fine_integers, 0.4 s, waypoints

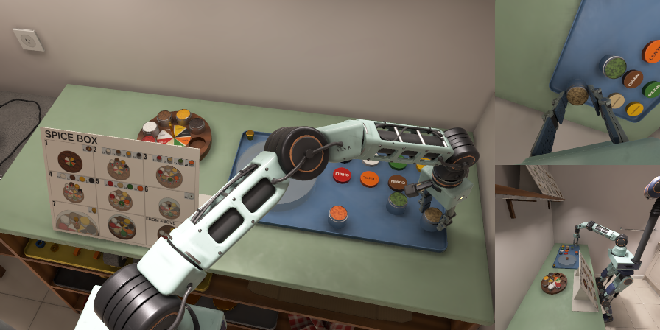R 490 -537 74, 9 -12 -99, 75 66 -1, 48. Base. Camera -165 -257 1043, 59 18 -79, 22 -97 -6
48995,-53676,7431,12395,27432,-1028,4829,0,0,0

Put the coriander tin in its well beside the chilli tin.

49923,-46452,12543,14118,26627,-1148,3855,-3,17,1
